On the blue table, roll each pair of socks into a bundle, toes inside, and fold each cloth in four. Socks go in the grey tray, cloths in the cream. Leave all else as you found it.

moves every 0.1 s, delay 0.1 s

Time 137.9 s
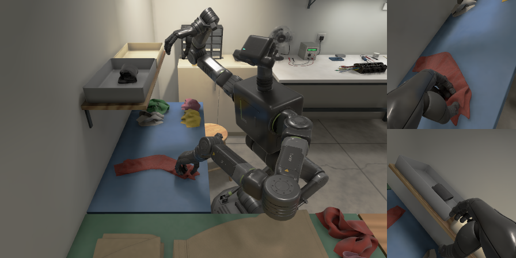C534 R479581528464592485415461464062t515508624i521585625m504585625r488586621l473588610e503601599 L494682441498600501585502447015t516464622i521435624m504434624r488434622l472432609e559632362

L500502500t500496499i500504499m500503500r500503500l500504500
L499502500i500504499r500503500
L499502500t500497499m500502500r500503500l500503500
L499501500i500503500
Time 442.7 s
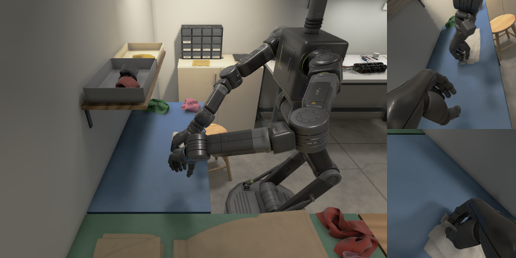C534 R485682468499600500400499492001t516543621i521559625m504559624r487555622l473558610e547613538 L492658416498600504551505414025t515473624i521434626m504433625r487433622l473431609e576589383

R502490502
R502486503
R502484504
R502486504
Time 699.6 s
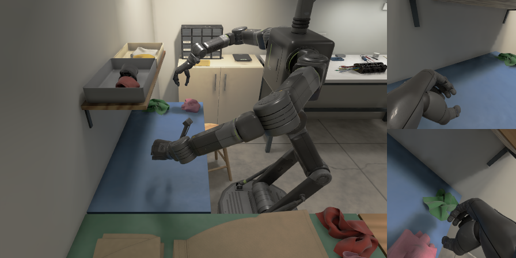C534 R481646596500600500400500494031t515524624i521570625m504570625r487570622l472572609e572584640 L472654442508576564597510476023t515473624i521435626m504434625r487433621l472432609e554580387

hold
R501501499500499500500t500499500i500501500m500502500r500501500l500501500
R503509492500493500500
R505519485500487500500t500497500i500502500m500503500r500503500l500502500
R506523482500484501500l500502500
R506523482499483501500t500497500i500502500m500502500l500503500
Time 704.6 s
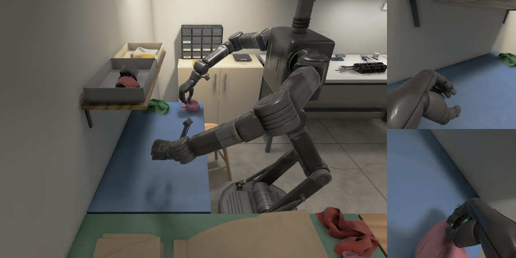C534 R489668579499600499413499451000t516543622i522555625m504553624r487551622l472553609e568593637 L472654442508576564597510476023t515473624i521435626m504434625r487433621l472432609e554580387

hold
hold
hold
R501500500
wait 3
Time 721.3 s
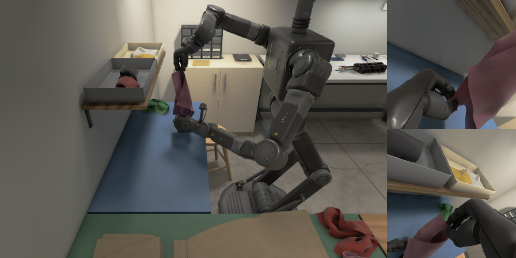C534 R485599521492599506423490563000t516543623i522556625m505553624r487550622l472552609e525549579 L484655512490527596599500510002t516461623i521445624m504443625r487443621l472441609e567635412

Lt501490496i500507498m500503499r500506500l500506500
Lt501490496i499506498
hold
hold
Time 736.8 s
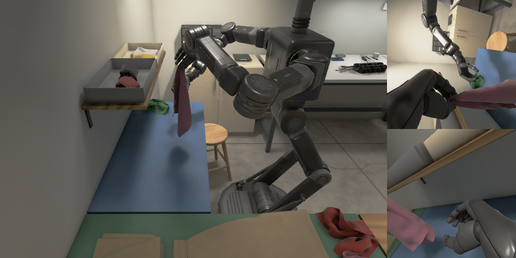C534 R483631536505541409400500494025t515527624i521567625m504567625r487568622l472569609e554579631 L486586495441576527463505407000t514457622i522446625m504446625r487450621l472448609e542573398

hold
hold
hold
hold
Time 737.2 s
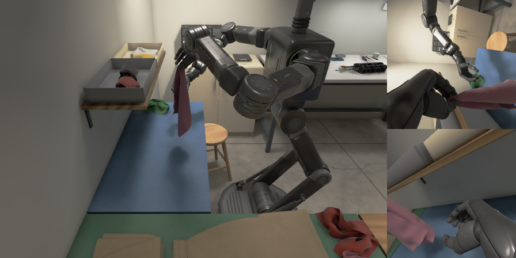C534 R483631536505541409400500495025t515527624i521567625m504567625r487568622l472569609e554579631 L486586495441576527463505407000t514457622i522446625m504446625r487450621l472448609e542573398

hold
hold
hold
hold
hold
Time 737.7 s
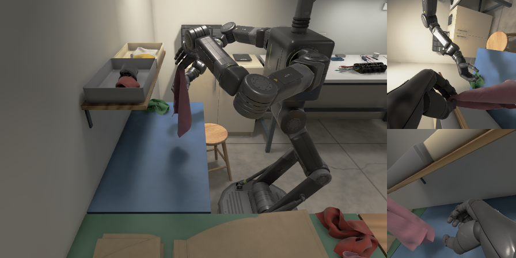C534 R483631536505541409400500495025t515527624i521567625m504567625r487568622l472569609e554579631 L486586495441576527463505407000t514457622i522446625m504446625r487450621l472448609e542573398

hold
hold
hold
L501499498506500497500
L501499496513500494500
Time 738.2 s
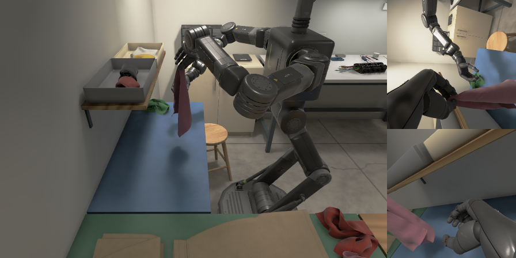C534 R483631536505541409400500495025t515527624i521567625m504567625r487568622l472569609e554579631 L486586495441576527463505407000t514457622i522446625m504446625r487450621l472448609e542573398

L501500494516500494500
R501499499 L501500495516500494500
L501500495516500494500
L500500496516500494500
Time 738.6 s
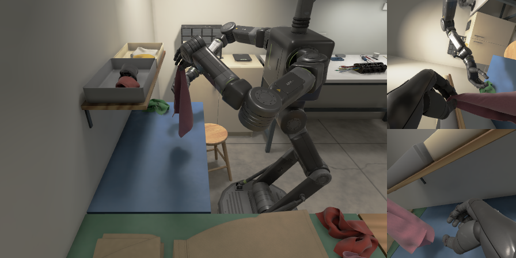C534 R483631536505541409400500494025t515527624i521567625m504567625r487568622l472569609e554579631 L487586494448574543465527411000t514457622i522446625m504446625r487450621l472448609e545581395

L500500496516500494500
L501500496516500494500
L501500496516500494500e509520497
L501500496516500494500
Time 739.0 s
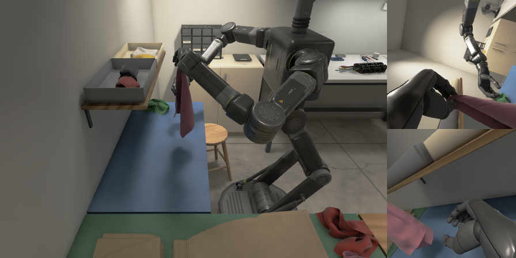C534 R483631536505541409400500495025t515527624i521567625m504567625r487568622l472569609e554579631 L487586493454566560468551420000t514457622i522446625m504446625r487450621l472448609e549591393

L500500496516500494500
L500501496516500494500
L501501496516500494500
L501501497515500494500e508531510
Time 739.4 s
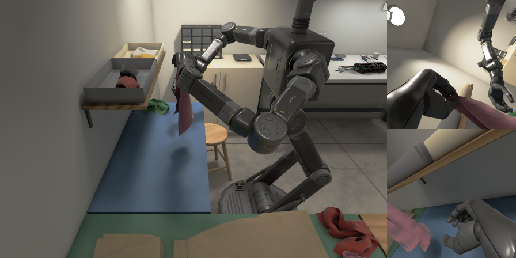C534 R483631536505541409400500495025t515527624i521567625m504567625r487568622l472569609e554579631 L487586492460551576475574437000t514457622i522446625m504446625r487450621l472448609e553601393

L501500498509500496500
hold
hold
hold
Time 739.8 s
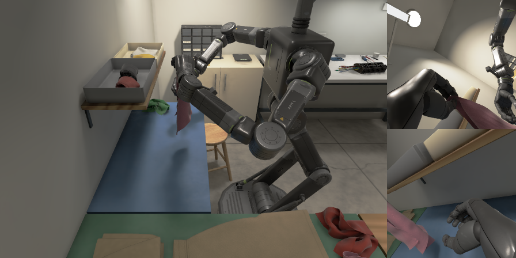C534 R483631536505541409400500495025t515527624i521567625m504567625r487568622l472569609e554579631 L487586491463544581479581446000t514457622i522446625m504446625r487450621l472448609e555609396

hold
hold
hold
L502499500
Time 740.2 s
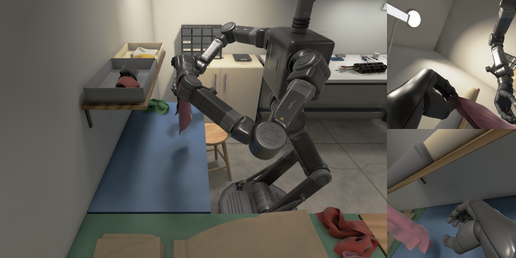C534 R483631536505541409400500495025t515527624i521567625m504567625r487568622l472569609e554579631 L487586491463545581479581446000t514457622i522446625m504446625r487450621l472448609e555609396

hold
hold
hold
hold
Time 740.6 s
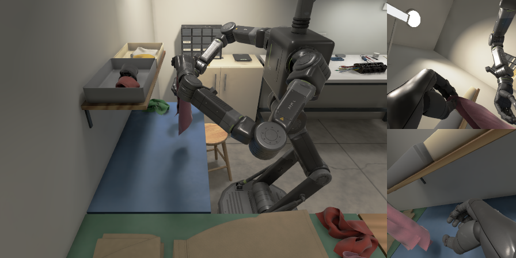C534 R483631536505541409400500494025t515527624i521567625m504567625r487568622l472569609e554579631 L487586491463545581479581446000t514457622i522446625m504446625r487450621l472448609e555609396

hold
L501499500
hold
hold
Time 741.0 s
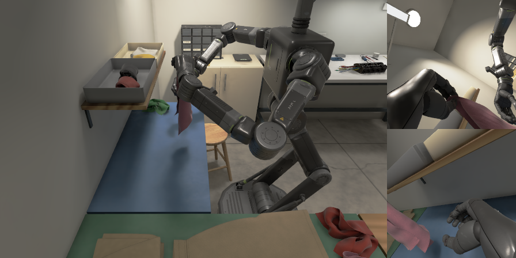C534 R483631536505541409400500494025t515527624i521567625m504567625r487568622l472569609e554579631 L487586491463545581479581446000t514457622i522446625m504446625r487450621l472448609e555609396

hold
hold
hold
hold
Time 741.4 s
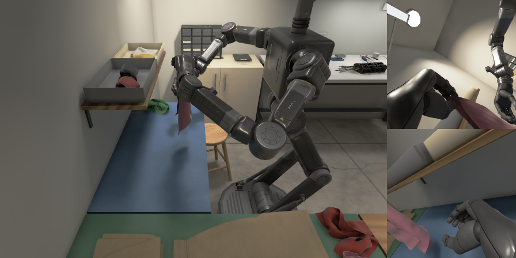C534 R483631536505541409400500494025t515527624i521567625m504567625r487568622l472569609e554579631 L487586491463545581479581446000t514457622i522446625m504446625r487450621l472448609e555609396

hold
hold
hold
hold
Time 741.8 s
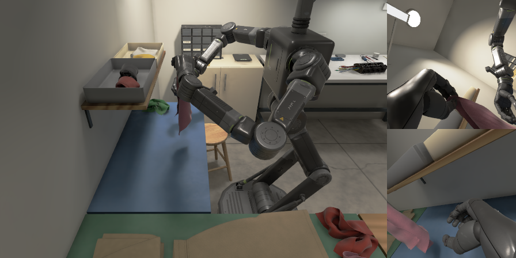C534 R483631536505541409400500495025t515527624i521567625m504567625r487568622l472569609e554579631 L487586491463545581479581446000t514457622i522446625m504446625r487450621l472448609e555609396

hold
hold
hold
hold
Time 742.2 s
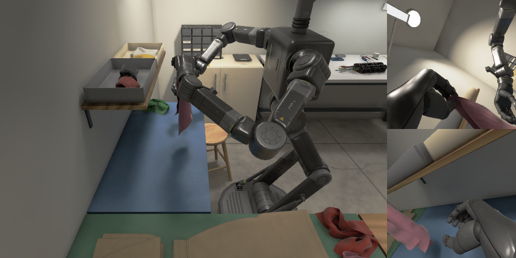C534 R483631536505541409400500495025t515527624i521567625m504567625r487568622l472569609e554579631 L487586491463545581479581446000t514457622i522446625m504446625r487450621l472448609e555609396

hold
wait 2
R501503492497494499500
R502508485495489499500
R501509483495487499500
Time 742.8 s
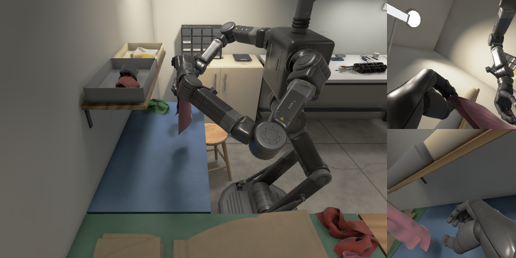C534 R484632535508539408400500491025t515527624i521567625m504567625r487568622l472569609e552577629 L487586492463545581479581446000t514457622i522446625m504446625r487450621l472448609e555609396

R502510483496487499500e477500478
R502509483496487499500e480507479
R503510483495486499500e481511478
R502509483495487499500e482516478
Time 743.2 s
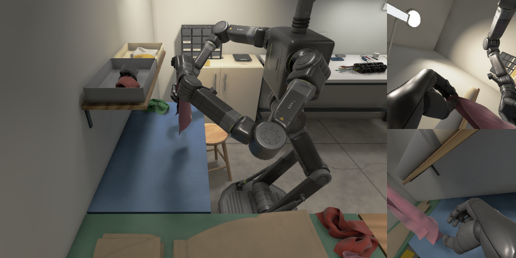C534 R485636528527533409404501472025t515527624i521567625m504567625r487568622l472569609e541576620 L487586491463545581479581446000t514457622i522446625m504446625r487450621l472448609e555609396

R502509483496487499500e484519478
R504508481497488499500e487516479
R506507480499490500500
R507507479500491500500
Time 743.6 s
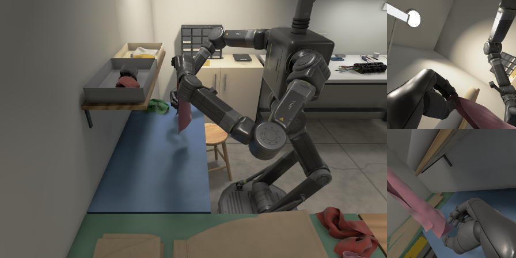C534 R486640520545526415412500453025t515527624i521567625m504567625r487568622l472569609e534583610 L487586491463545581479581446000t514457622i522446625m504446625r487450621l472448609e555609396

R508506480500491500500
R509502485500494500500
R510499490
R510498492
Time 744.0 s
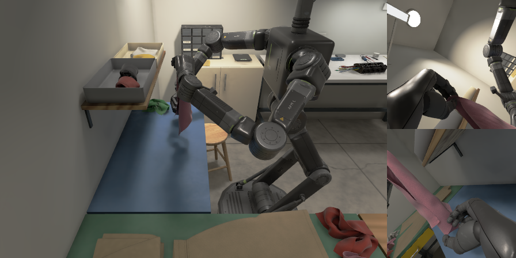C534 R490643512555526421418500443025t515527624i521567625m504567625r487568622l472569609e530585603 L487586491463545581479581446000t514457622i522446625m504446625r487450621l472448609e555609396

R510498493
hold
hold
R501499500
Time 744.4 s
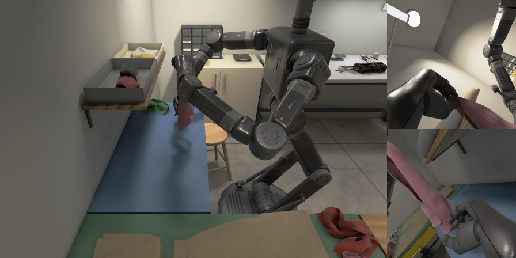C534 R493643509555526421418500443025t515527624i521567625m504567625r487568622l472569609e530585603 L487586491463545581479581446000t514457622i522446625m504446625r487450621l472448609e555609396

hold
hold
hold
hold
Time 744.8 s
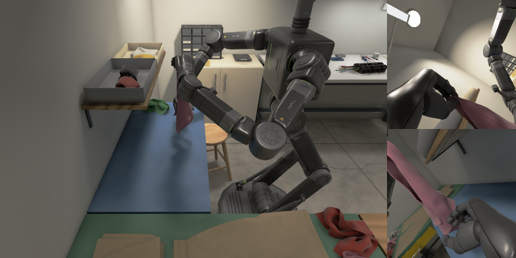C534 R493643509555526421418500443025t515527624i521567625m504567625r487568622l472569609e530585603 L487586491463545581479581446000t514457622i522446625m504446625r487450621l472448609e555609396

hold
hold
hold
hold
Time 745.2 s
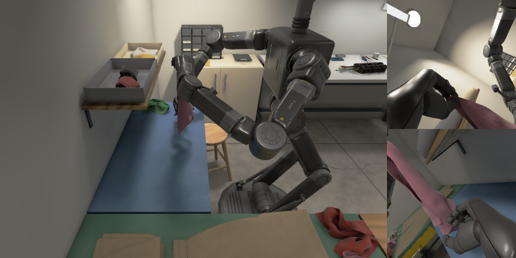C534 R493643509555526421418500443025t515527624i521567625m504567625r487568622l472569609e530585603 L487586491463545581479581446000t514457622i522446625m504446625r487450621l472448609e555609396

hold
hold
hold
hold
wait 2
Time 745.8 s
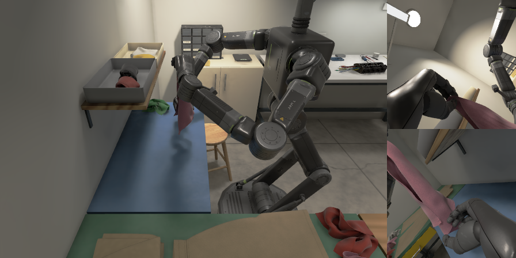C534 R493643509555526421418500443025t515527624i521567625m504567625r487568622l472569609e530585603 L487586491463545581479581446000t514457622i522446625m504446625r487450621l472448609e555609396

hold
hold
hold
hold
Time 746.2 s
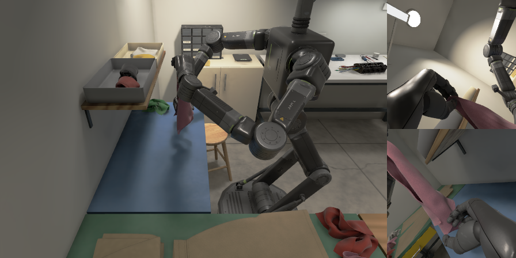C534 R493643509555526421418500443025t515527624i521567625m504567625r487568622l472569609e530585603 L487586491463545581479581446000t514457622i522446625m504446625r487450621l472448609e555609396

hold
hold
hold
hold
hold
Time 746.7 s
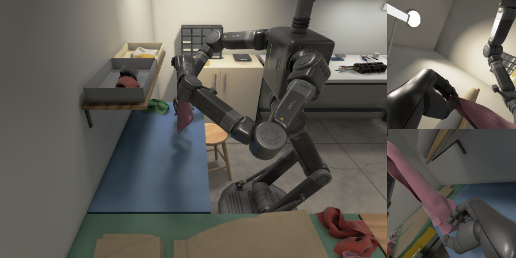C534 R493643509555526421418500443025t515527624i521567625m504567625r487568622l472569609e530585603 L487586491463545581479581446000t514457622i522446625m504446625r487450621l472448609e555609396

hold
hold
hold
hold
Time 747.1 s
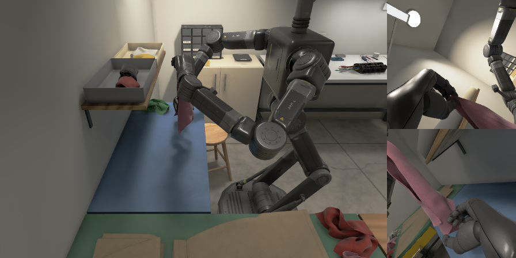C534 R493643509555526421418500443025t515527624i521567625m504567625r487568622l472569609e530585603 L487586491463545581479581446000t514457622i522446625m504446625r487450621l472448609e555609396

R500496499504497503500r500499500
R498493498507495506500i500499500m500499500l500499500
R497491497509494507500
R498492497509493507500t500501500r500498500l500498500e495486493
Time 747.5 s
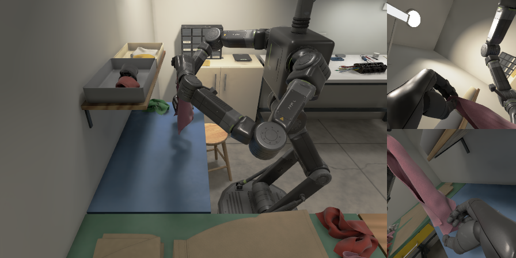C534 R492642509557535426421499439024t515527624i521566625m504567625r487567622l472569609e529582602 L487586491463545581479581446000t514457622i522446625m504446625r487450621l472448609e555609396

R499492497509493507500r500499500l500499500
R499492497508493507500
R503492495506495506500e497491495
R507494493504496504500
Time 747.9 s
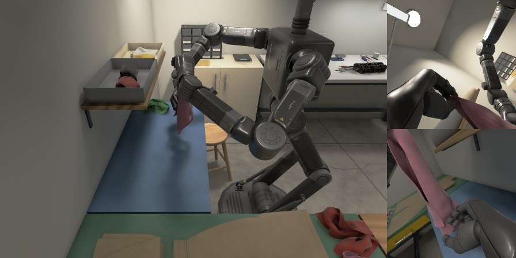C534 R492639507560549437427500431023t515528624i521566625m504566625r487566622l472568609e527574598 L487586491463545581479581446000t514457622i522446625m504446625r487450621l472448609e555609396

R509494493502497502500
R509494494502497502500
R507496496
hold
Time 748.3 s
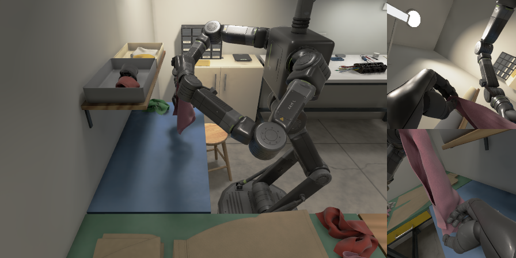C534 R495637505561554442431500428023t515528624i521566625m504566625r487566622l472568609e527571598 L487586491463545581479581446000t514457622i522446625m504446625r487450621l472448609e555609396

hold
hold
hold
hold
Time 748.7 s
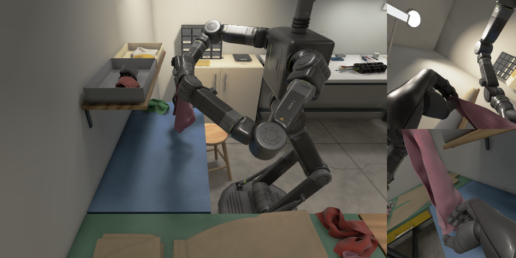C534 R495637504561554442431500428023t515528624i521566625m504566625r487566622l472568609e527571598 L487586491463545581479581446000t514457622i522446625m504446625r487450621l472448609e555609396

R501499502
hold
hold
hold
